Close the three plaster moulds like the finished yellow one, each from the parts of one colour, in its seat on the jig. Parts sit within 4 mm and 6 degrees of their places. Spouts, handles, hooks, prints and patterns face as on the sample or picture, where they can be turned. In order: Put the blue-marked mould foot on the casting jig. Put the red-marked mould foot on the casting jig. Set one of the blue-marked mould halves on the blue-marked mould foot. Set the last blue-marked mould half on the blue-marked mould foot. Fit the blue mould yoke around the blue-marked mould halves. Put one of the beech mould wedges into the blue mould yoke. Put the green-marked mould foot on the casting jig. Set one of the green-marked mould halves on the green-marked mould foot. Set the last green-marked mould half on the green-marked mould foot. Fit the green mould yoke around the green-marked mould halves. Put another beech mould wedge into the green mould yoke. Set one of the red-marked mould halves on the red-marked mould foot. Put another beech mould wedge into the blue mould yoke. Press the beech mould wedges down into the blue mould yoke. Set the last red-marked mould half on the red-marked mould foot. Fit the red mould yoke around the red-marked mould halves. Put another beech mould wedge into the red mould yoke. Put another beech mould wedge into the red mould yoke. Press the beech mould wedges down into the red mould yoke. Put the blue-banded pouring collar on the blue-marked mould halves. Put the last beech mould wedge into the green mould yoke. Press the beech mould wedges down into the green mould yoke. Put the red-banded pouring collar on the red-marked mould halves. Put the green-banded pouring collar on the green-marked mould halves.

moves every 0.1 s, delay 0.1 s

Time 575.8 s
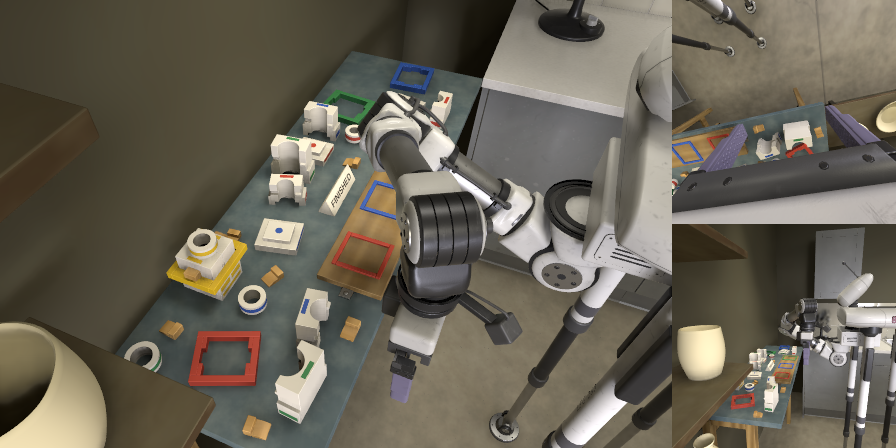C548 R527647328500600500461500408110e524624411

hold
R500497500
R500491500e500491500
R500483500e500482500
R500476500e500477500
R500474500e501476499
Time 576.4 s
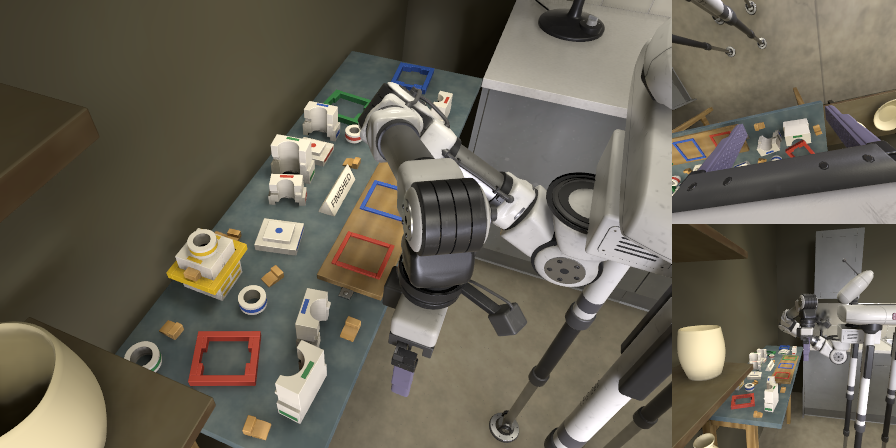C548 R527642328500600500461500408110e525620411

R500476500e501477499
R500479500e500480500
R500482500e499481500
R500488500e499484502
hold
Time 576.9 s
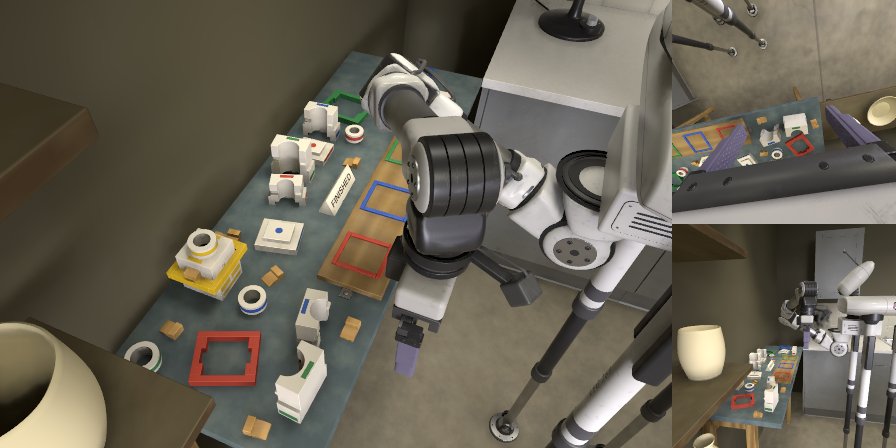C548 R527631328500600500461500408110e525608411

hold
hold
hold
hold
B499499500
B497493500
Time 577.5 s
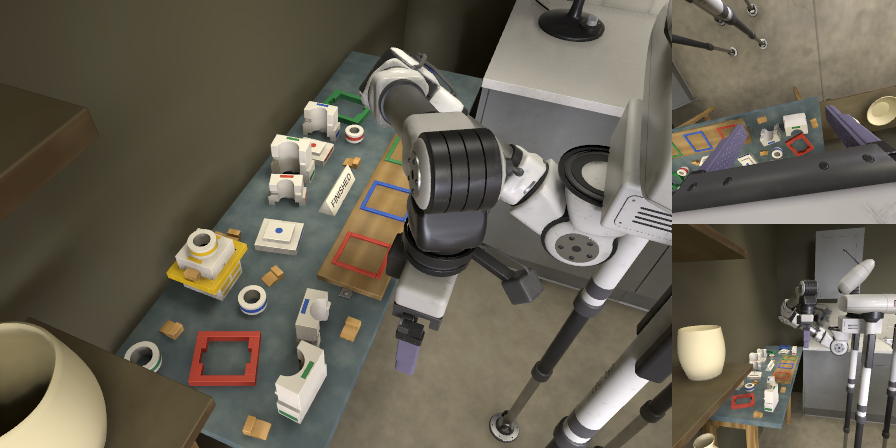C548 R527630328500600500461500408110e525606411

B494486500
B493483500
B495488500
hold
R498501498
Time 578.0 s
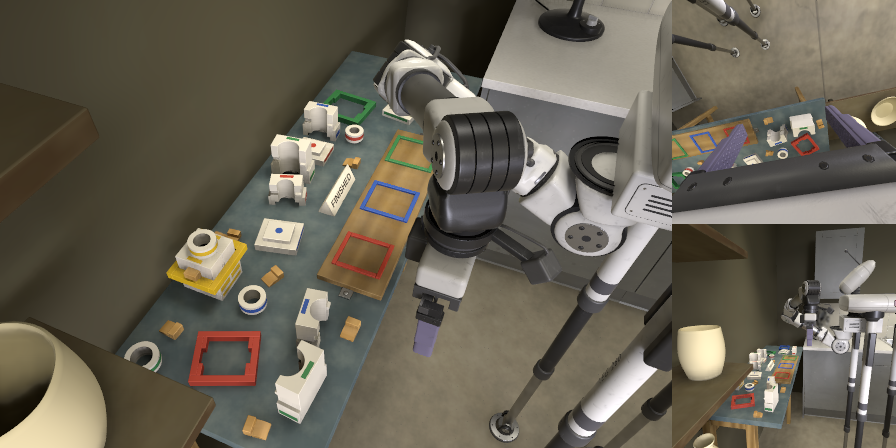C548 R533629333500600500461500408110e529606416

hold
hold
hold
hold
hold
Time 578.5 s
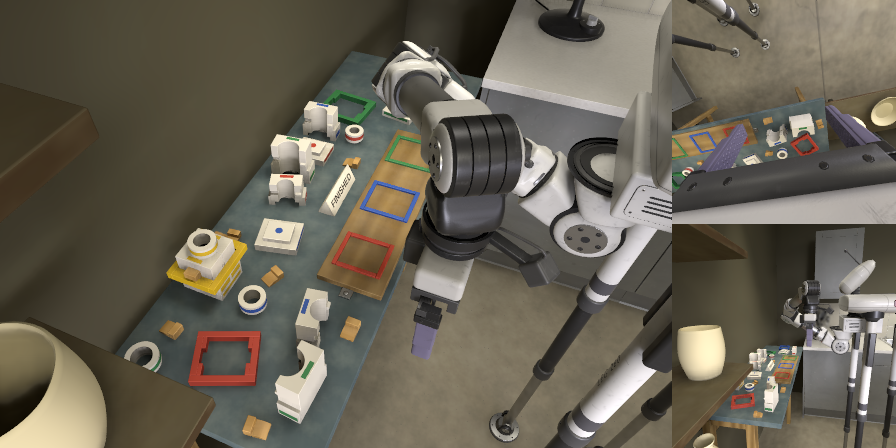C548 R532629333500600500461500408110e529606416

hold
R495500508
R489503517500501500500
R482511528501504500500
R476519537501508500500
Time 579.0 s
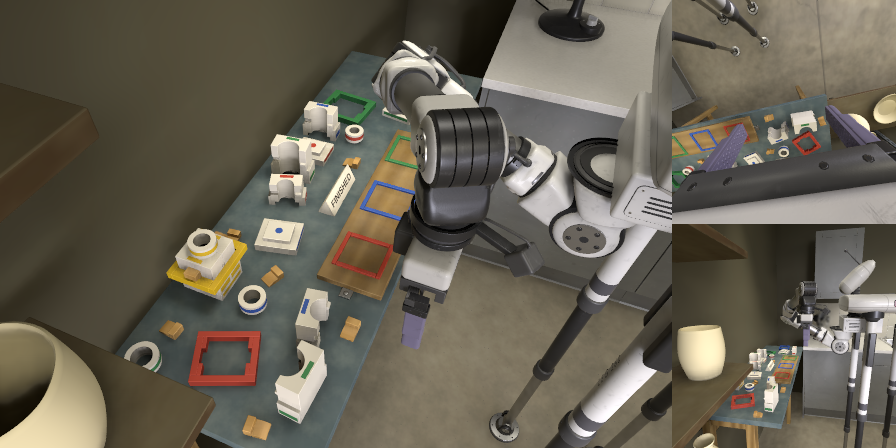C548 R529631338500600500460500409110e529608419

R473525542502513500500
R472528543503517500500
R472529544503521500500
R473529544504522500500e522503534
R473529544504522501500e527494530
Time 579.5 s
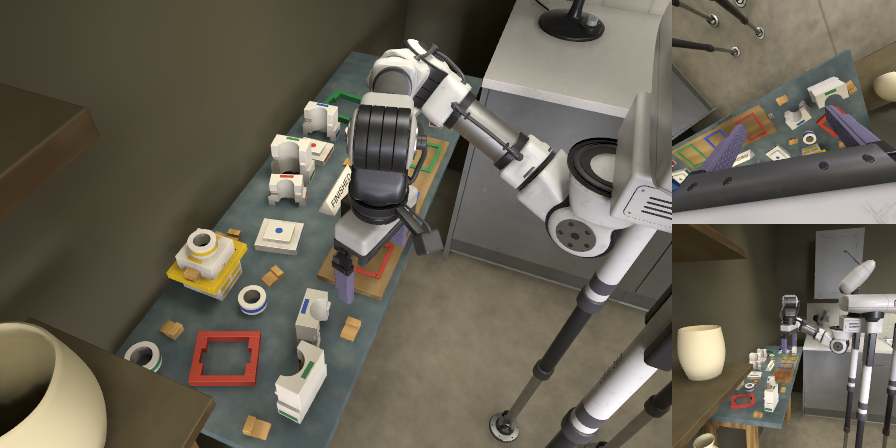C548 R514645361501600505434504425110e534617438

R472529544504522502500
R472529544504523502500
R472530544504523502500
R472529544504522502500
R472529544504522502500
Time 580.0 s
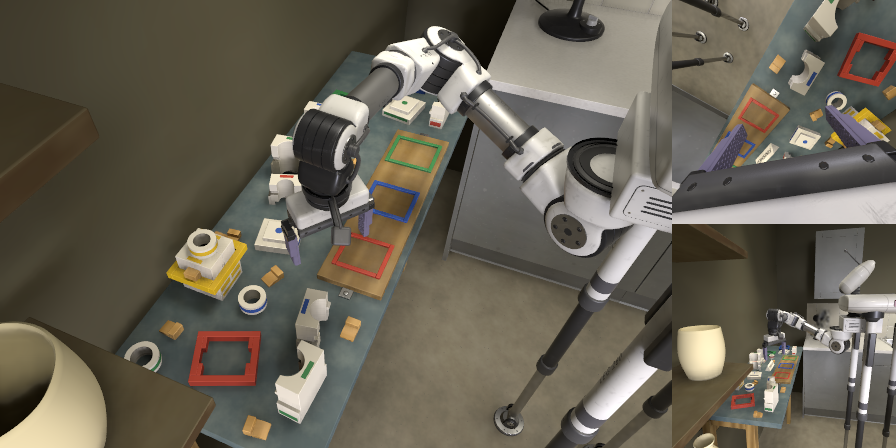C548 R498661385502599512409507460110e545619452

R472529544504522503500
R472529543504522503500
R472529543504521503500
R472530543504520504500
R472529543504517504500
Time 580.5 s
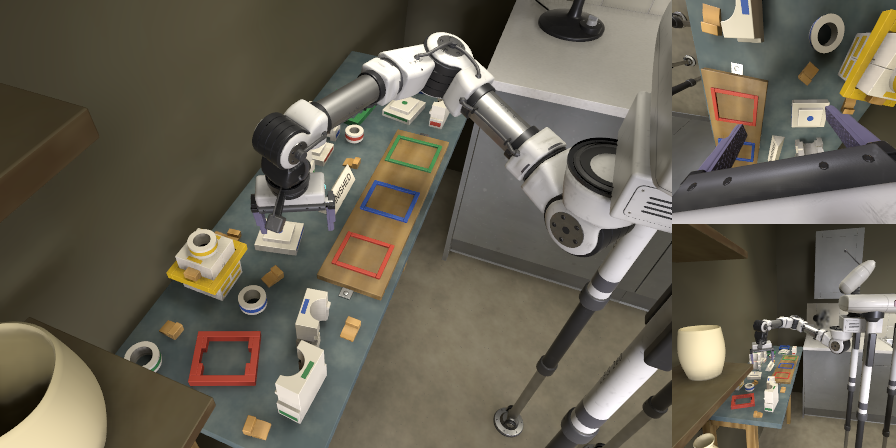C548 R483678409504598518400504501110e549625458

R473528541503512503500
R478522533501506501500
R485516523500502501500
R492508511
hold
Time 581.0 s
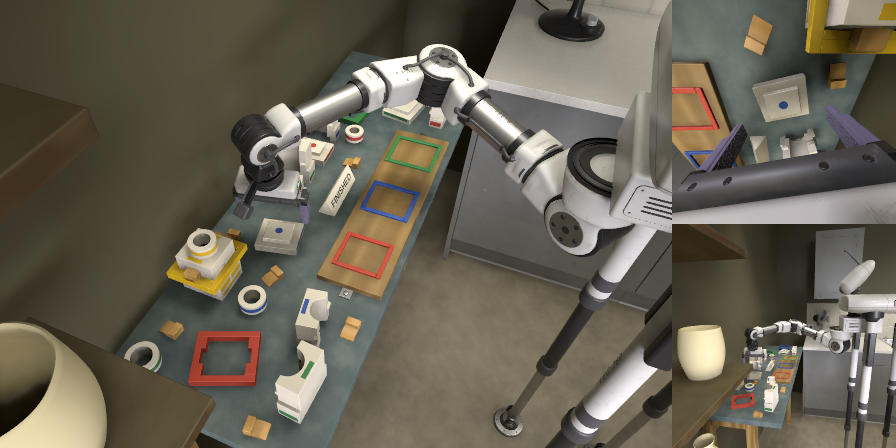C548 R472690427504598520401500517110e548631460

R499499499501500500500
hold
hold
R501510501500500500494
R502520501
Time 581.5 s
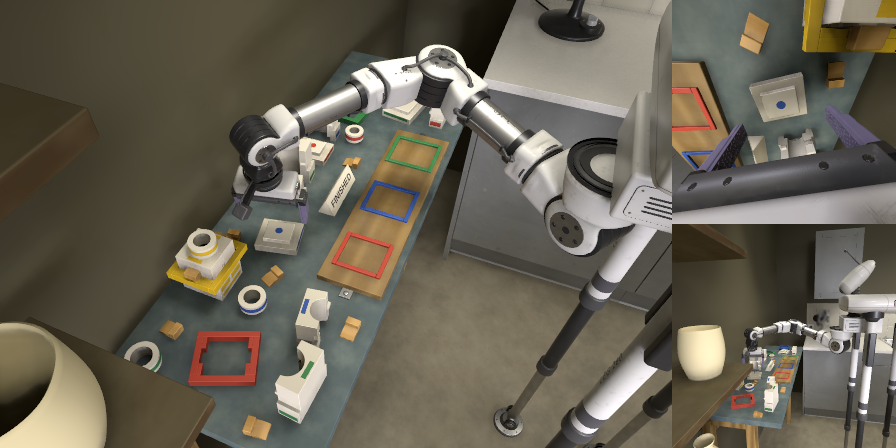C548 R471690427504598521401500517110e548631459

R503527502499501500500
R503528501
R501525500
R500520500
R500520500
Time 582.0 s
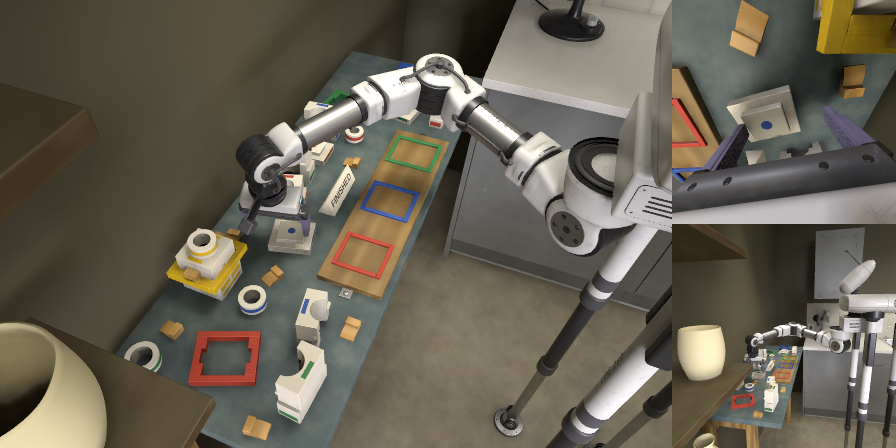C548 R473701428505598520402501518103e548637461

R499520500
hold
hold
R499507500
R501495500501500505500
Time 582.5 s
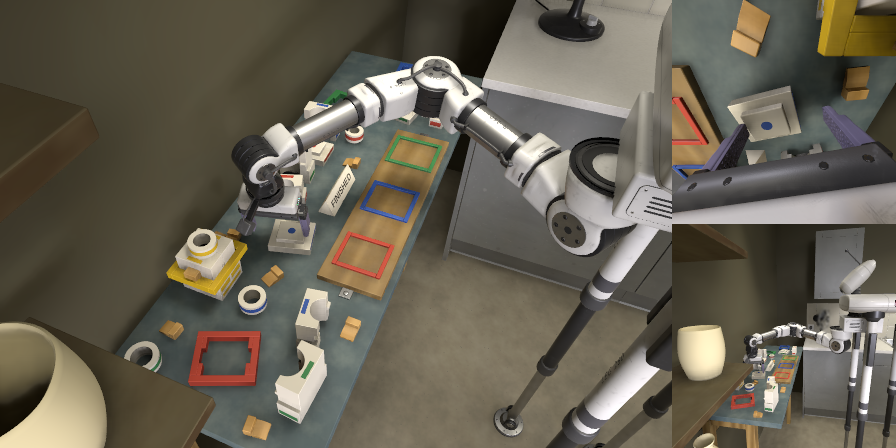C548 R473701428508598519402505517103e546638460

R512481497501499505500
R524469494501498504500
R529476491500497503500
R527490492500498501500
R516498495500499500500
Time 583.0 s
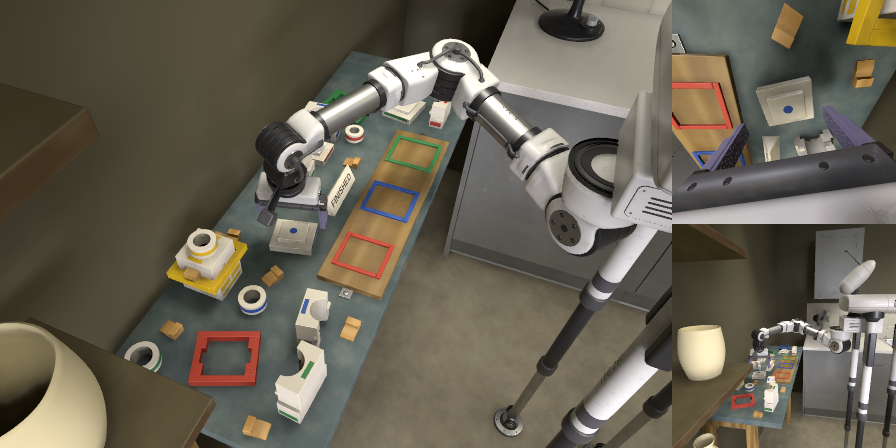C548 R483692425502598520401500514104e554631464

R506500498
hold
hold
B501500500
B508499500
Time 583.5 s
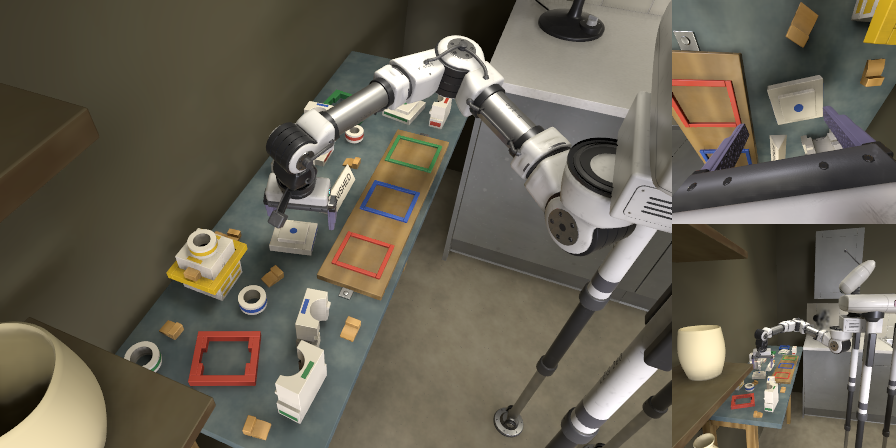C548 R485692424502598520401500513104e557630465

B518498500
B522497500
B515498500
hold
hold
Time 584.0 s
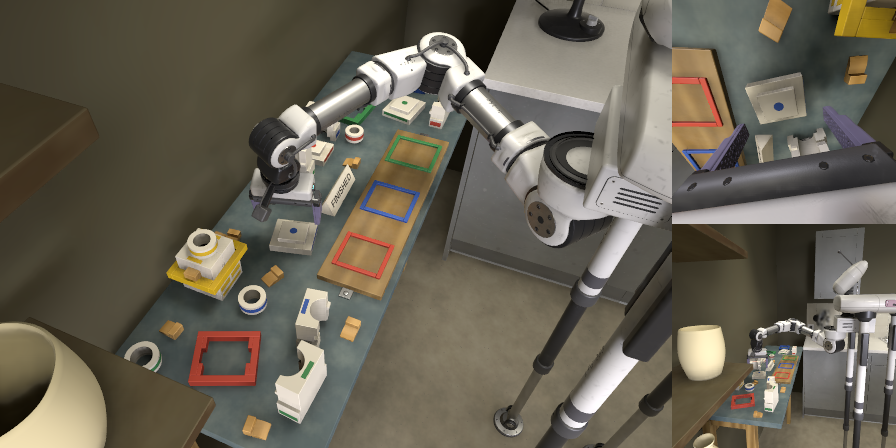C548 R478692428503598520401500513104e550630469

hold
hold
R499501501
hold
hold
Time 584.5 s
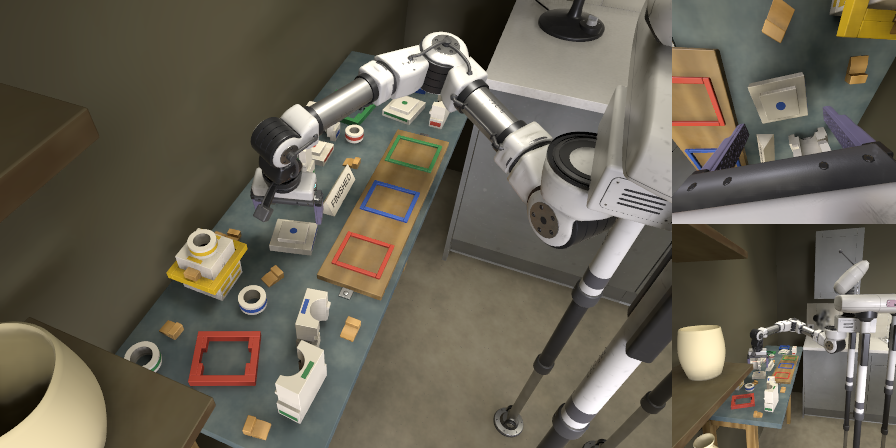C548 R479692428503598520401500513104e550630469

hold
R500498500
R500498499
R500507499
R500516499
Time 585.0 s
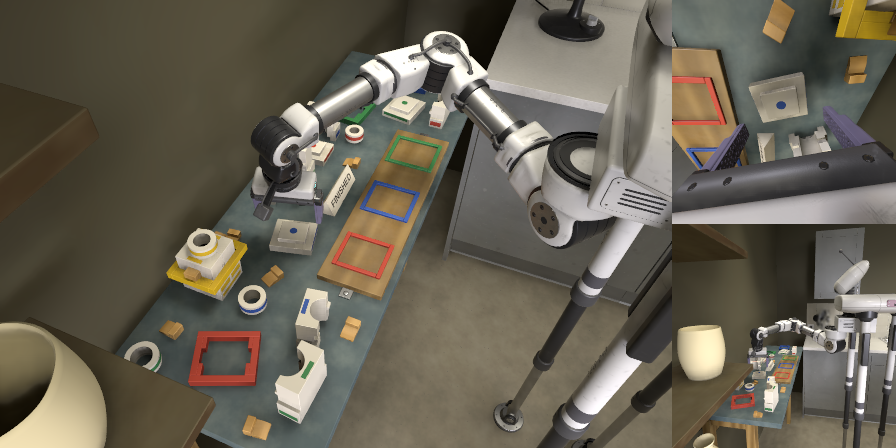C548 R479691427502598520401500513104e550630469

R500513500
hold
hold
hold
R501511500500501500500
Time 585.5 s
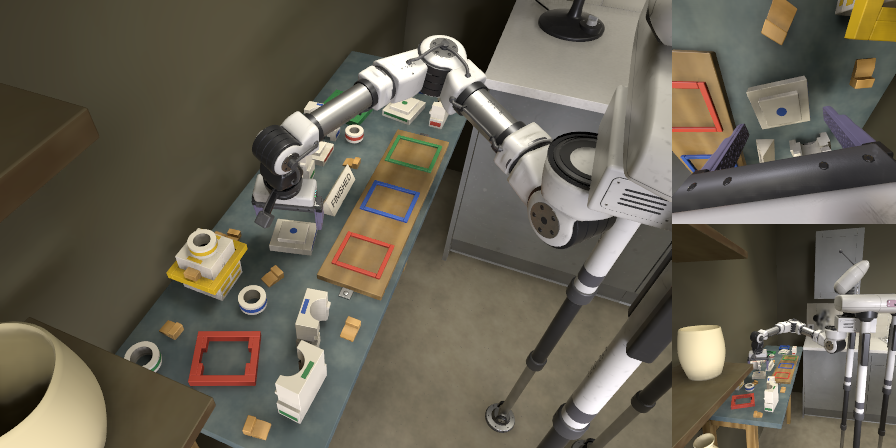C548 R479695427503598520401500513104e550632469

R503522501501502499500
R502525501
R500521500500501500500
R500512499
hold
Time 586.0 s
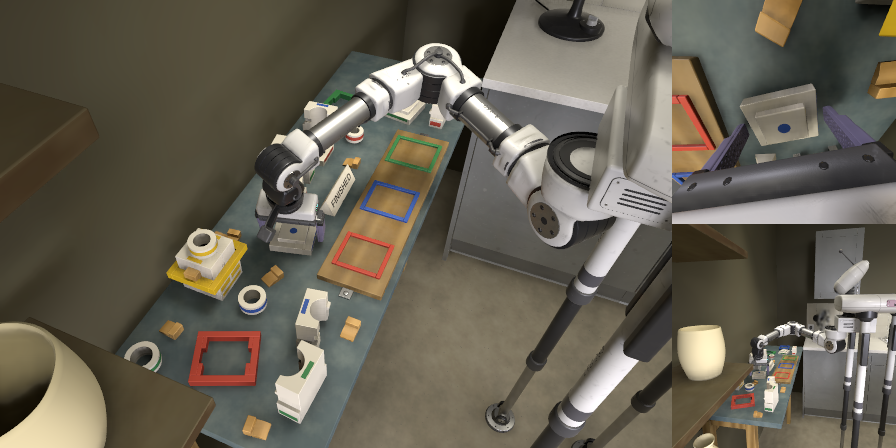C548 R480706427504598521401501516104e549636470

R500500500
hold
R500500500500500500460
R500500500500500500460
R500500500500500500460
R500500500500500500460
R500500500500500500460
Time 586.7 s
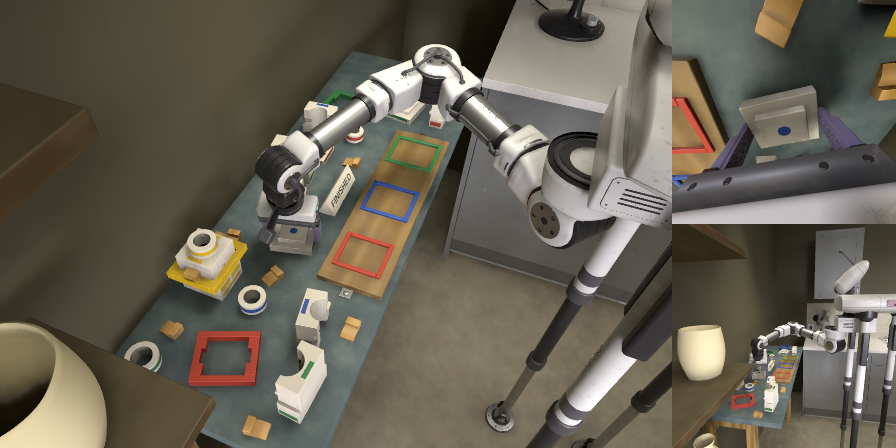C548 R480706427504598521401500516088e549637470

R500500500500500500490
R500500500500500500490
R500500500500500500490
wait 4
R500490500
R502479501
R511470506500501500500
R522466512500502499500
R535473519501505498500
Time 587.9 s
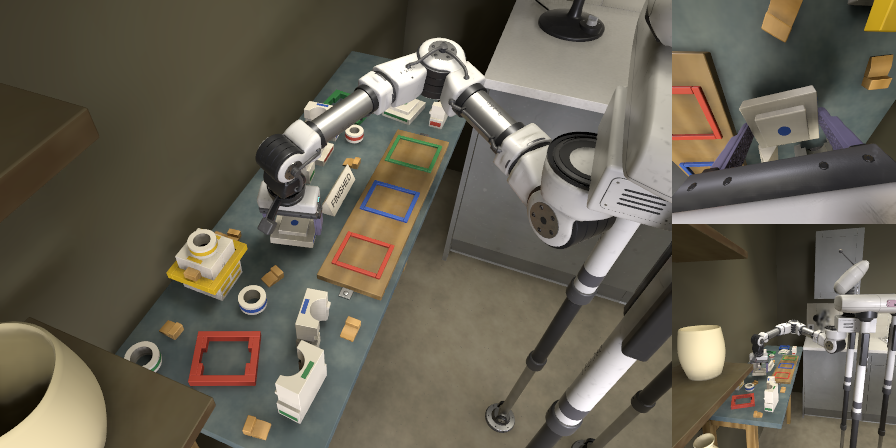C548 R482698428504598521401500516087e551633470

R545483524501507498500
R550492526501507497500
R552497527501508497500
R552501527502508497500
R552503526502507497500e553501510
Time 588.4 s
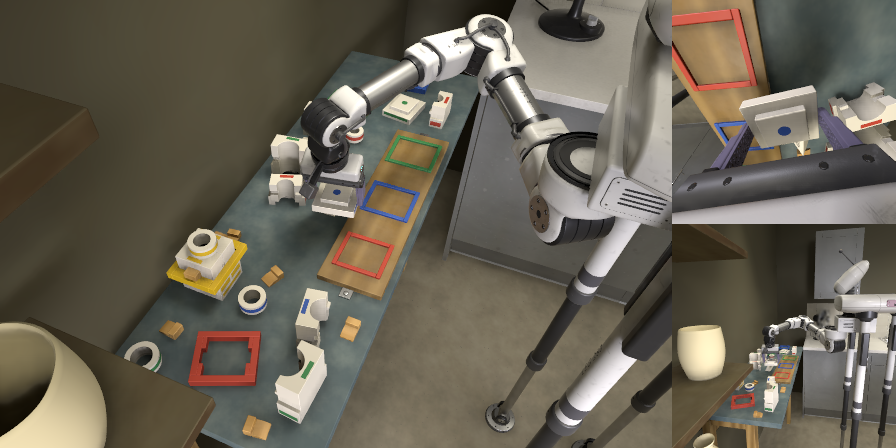C548 R505690441509597522404503528087e575626478

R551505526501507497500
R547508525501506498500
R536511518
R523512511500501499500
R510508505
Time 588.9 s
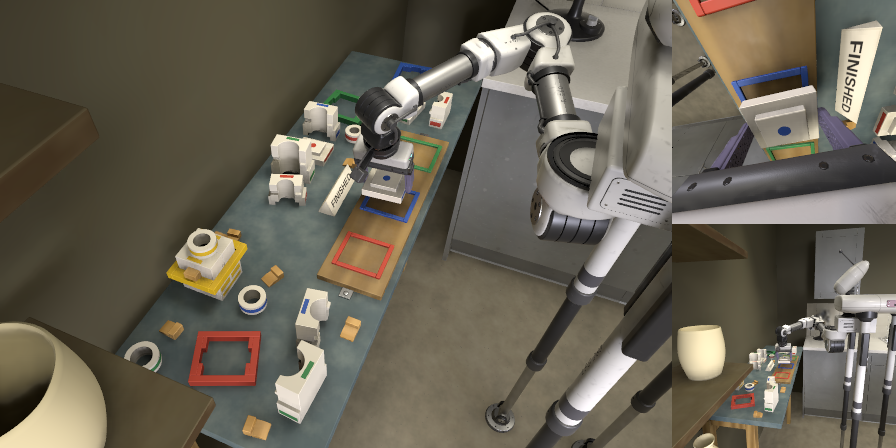C548 R529693454515596523408506538087e602627482

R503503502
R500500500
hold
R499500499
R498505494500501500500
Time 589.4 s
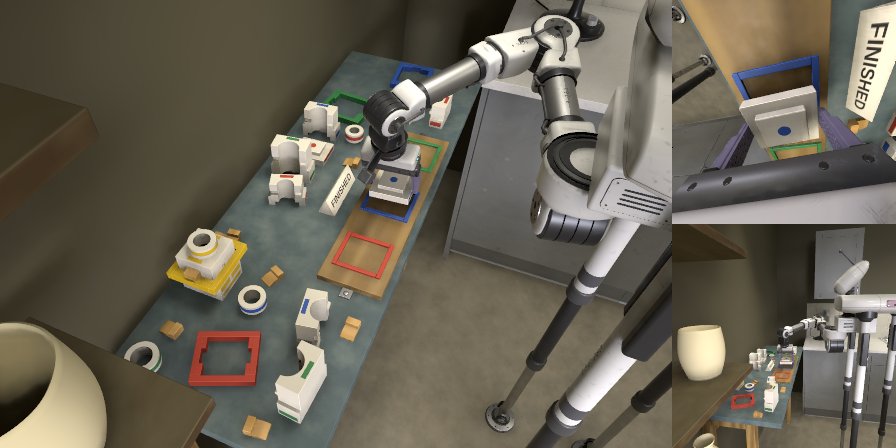C548 R533696456516596522408506538087e605628482

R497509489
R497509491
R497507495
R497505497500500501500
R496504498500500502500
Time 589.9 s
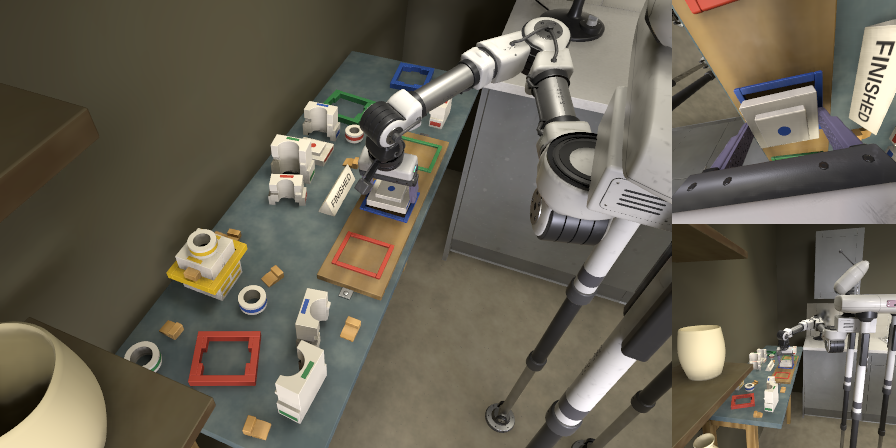C548 R532700452516596522408506539087e601630482

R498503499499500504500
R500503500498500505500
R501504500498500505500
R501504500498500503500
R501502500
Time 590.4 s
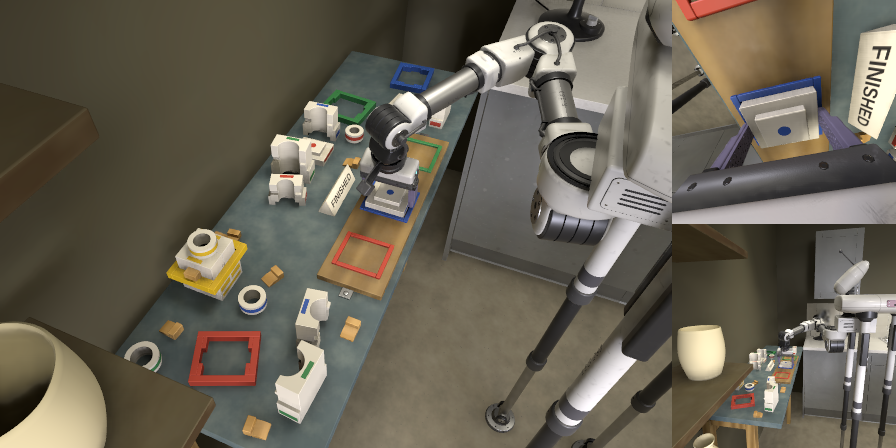C548 R531702452509597521408501539087e604633483

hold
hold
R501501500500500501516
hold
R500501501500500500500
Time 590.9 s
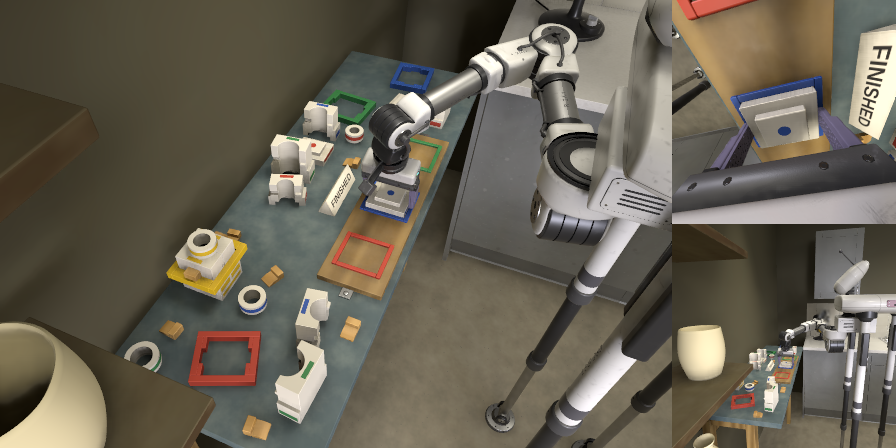C548 R532702452508598520408500539087e606633483

R500501501
hold
hold
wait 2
R500491501
R497480504
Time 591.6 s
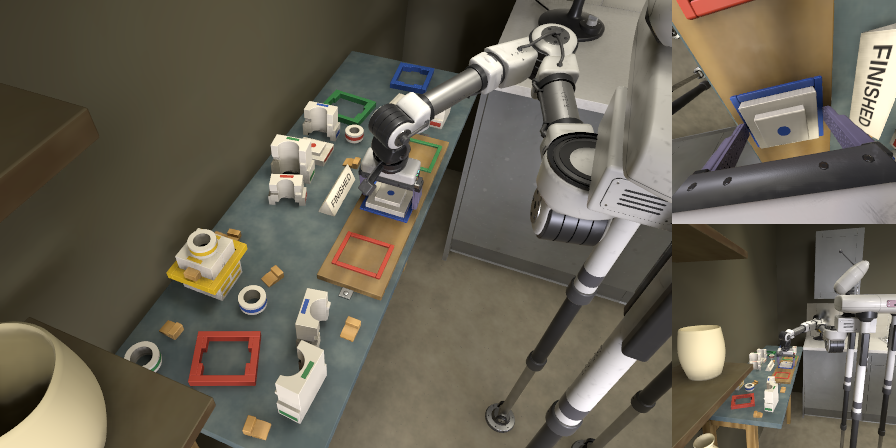C548 R532702452508598519408500539103e606633483

R486475515499500501500
R474475527498499501500
R465480535496499501500
R461486540495499502500
R459491542494499503500
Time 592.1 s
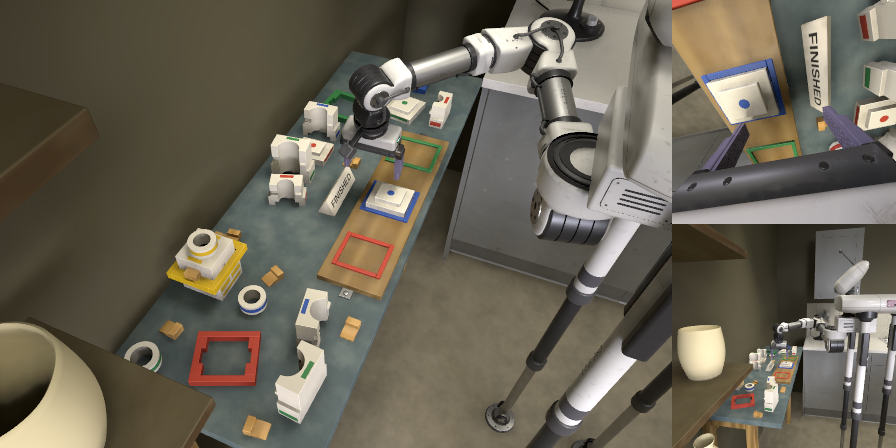C548 R519690464507599515408501538103e603630482

R458494542494498503500
R458497542494498503500
R458500542495499503500
R459506541496499503500
R463514538496499502500
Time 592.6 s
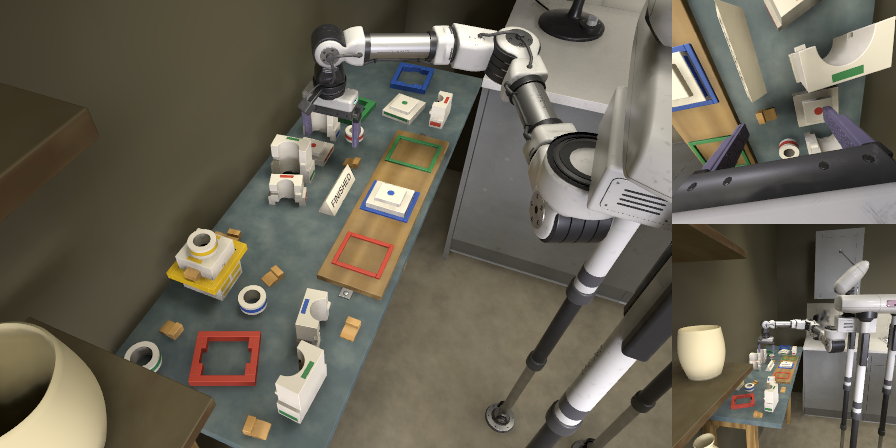C548 R497687487502600503407501536103e588635483

R474520527
R486522515500499501500
R495515506
hold
hold
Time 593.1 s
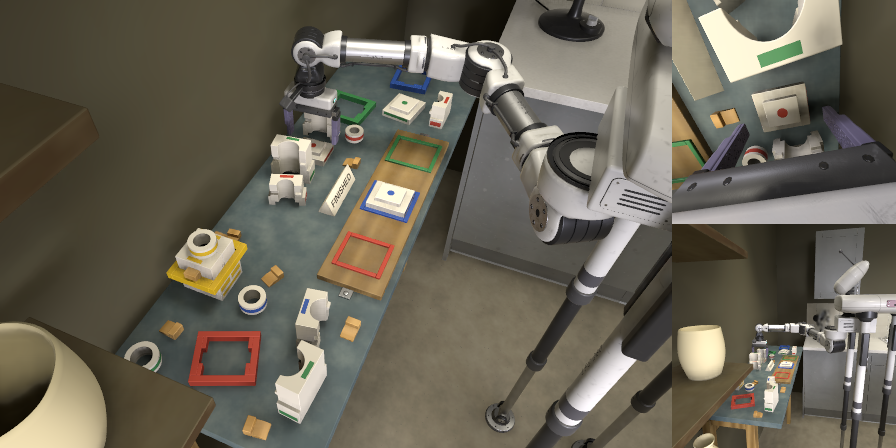C548 R487696497500600500406500534103e576641482

hold
R500511499500501500495
R501521498500502500500
R501525499
R500521499
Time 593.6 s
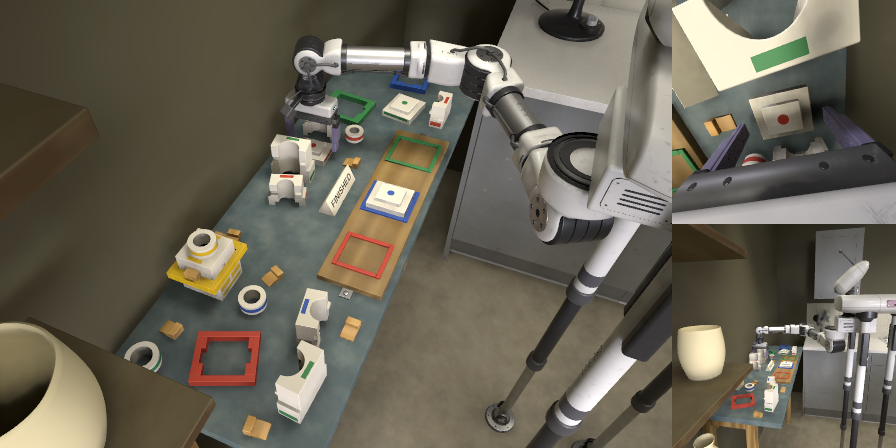C548 R488702497500600500407500536103e576644482

R500512499
R500504500
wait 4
R500500500500500500460
R500500500500500500460
R500500500500500500460
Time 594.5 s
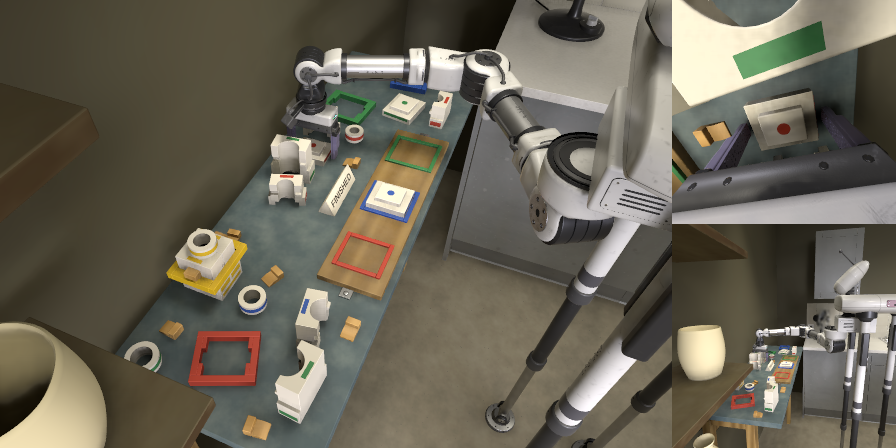C548 R488706496500600500407500536098e577646483

hold
R500500500500500500460
R500500500500500500460
R500500500500500500490
R500500500500500500490
R500500500500500500490
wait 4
R500489500
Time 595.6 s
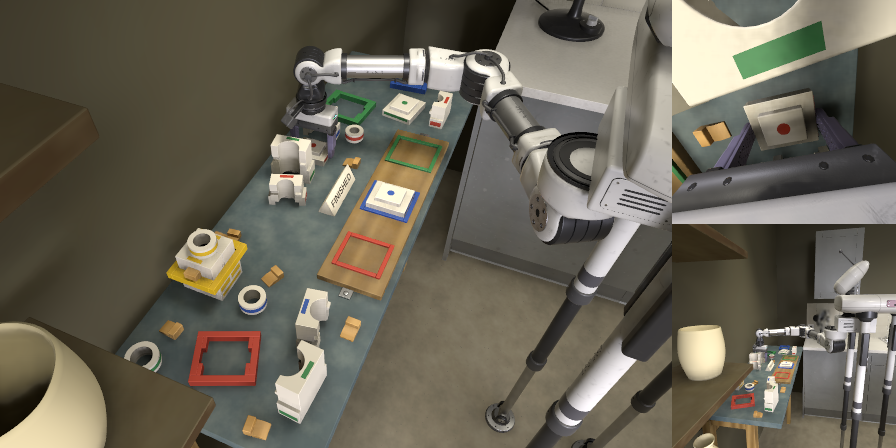C548 R488706496500600500407500536081e577646483

R500476500
R500461500
R501450497
R503444491501500500500
R506445483501501499500
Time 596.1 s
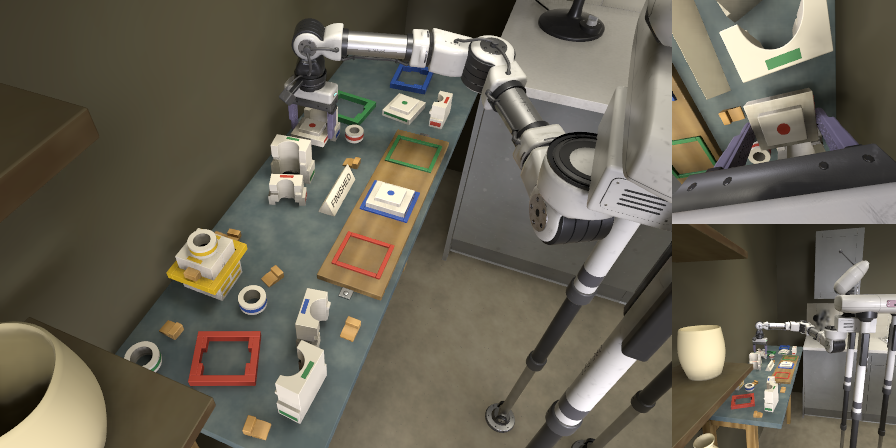C548 R488688495500600500407500536081e577639482

R512456469e509480498
R517471456500500498500e514485499
R520491449500500498500
R521506445500501498500
R521517445500501498500
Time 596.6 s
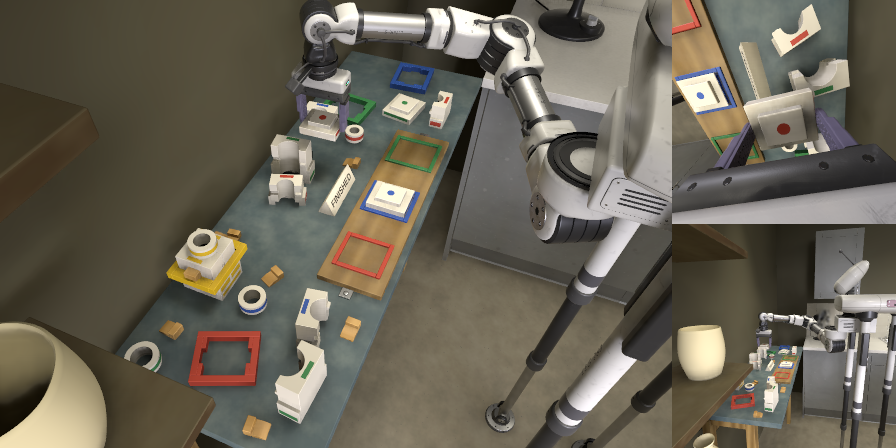C548 R496672474502600502407501537081e583628481

R520522446500501498500
R520524446
R520524446499500498500
R520524446499500498500
R520524445500501498500
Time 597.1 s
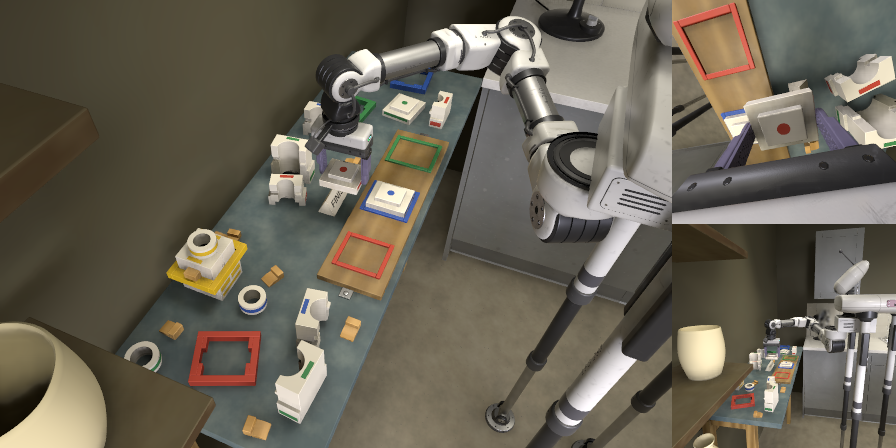C548 R507684445505600503408504538081e586629481

R520523446500501498500
R519521449
R516518459
R511513471
R505506484
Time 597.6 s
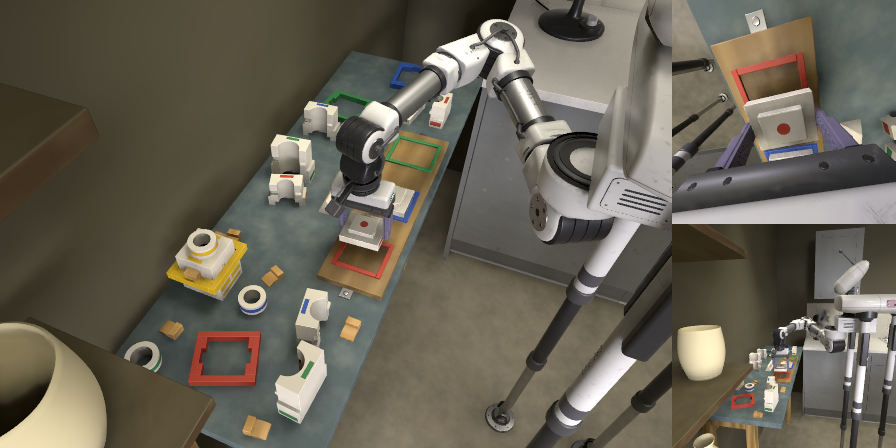C548 R517695420507600504408505539081e578630480

hold
hold
hold
R498506495500500499500
R497511489
R496510491
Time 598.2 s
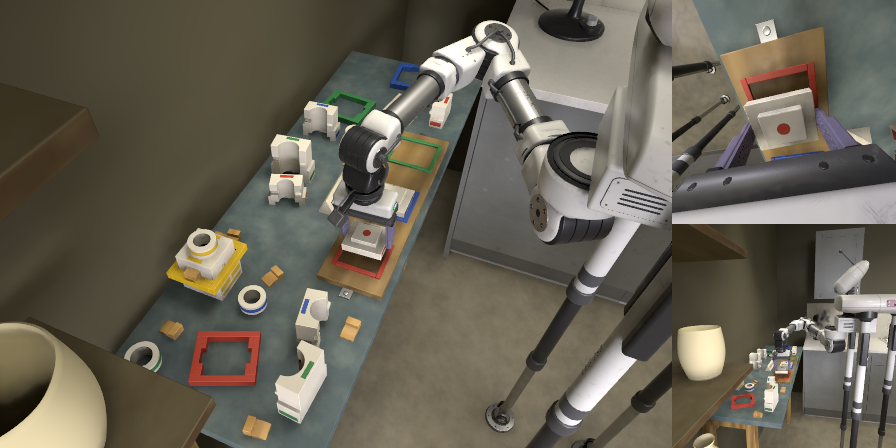C548 R517697417508600503408506539081e575631480

R497507496
R496504498500500501500
R496503498500500502500
R498504499499500503500
R501505500498500505500
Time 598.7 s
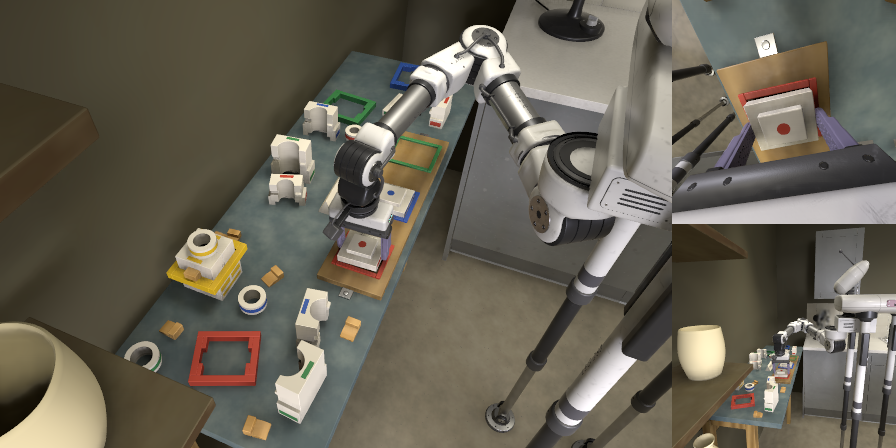C548 R515701414507600504408505539081e570632479

R501504501498500505500
R502503501498500503500
hold
hold
hold
